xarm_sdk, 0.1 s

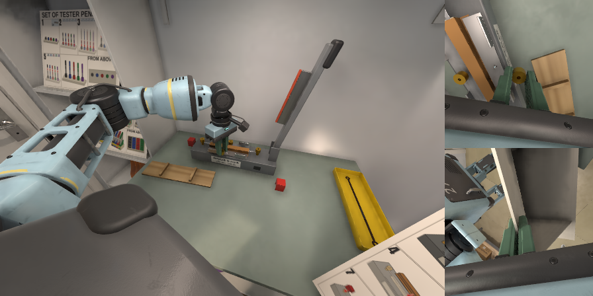R 353 -312 281, -41 28 -87, 72 -49 -50, 3. L 529 318 113, 1 -1 -100, -99 16 -1, 20. Base. Head 37 39. Camera 173 51 484, 62 46 -63, 60 -80 0
right.set_servo_cartesian([352.7, -311.5, 280.6, -150.1, 0.1, 55.9])
right.set_gripper_position(21)
left.set_servo_cartesian([528.8, 318.2, 112.7, -179.5, -0.6, -99.4])
left.set_gripper_position(157)
base.move(0.0, 0.0, 0.0)
head.move(36.7, 39.0)

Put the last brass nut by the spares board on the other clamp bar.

right.set_servo_cartesian([352.5, -311.3, 282.0, -149.8, 0.1, 55.9])
right.set_gripper_position(2)
left.set_servo_cartesian([553.7, 321.7, 121.7, -179.9, -0.9, -75.4])
left.set_gripper_position(4)
head.move(36.6, 39.0)
